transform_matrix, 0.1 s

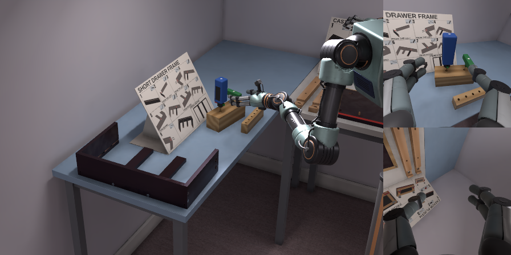R 579 -206 372, 87 14 -47, 29 62 73, 84, tips 0 -51 145, 12 50 146, -12 50 146. L 516 362 195, 92 31 -24, 33 -95 1, 84, tips 0 51 145, 12 -50 147, -12 -50 146. Base. Camera -1345 1315 1270, 80 -32 -51, -37 -93 0
right matrix: -0.395 0.290 0.872 0.579 0.772 0.618 0.144 -0.206 -0.497 0.731 -0.468 0.372; gripper: 0.084; thumb: 0.000 -0.051 0.145; index: 0.012 0.050 0.146; middle: -0.012 0.050 0.146
left matrix: 0.225 0.326 0.918 0.516 0.086 -0.945 0.315 0.362 0.971 0.008 -0.240 0.195; gripper: 0.084; thumb: 0.000 0.051 0.145; index: 0.012 -0.050 0.147; middle: -0.012 -0.050 0.146
base: 0.000 0.000 0.000

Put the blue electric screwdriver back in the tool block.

right matrix: -0.395 0.290 0.872 0.579 0.772 0.619 0.144 -0.205 -0.498 0.730 -0.468 0.371
left matrix: 0.224 0.325 0.919 0.507 0.084 -0.946 0.314 0.358 0.971 0.007 -0.239 0.197; gripper: 0.085; index: 0.012 -0.051 0.147
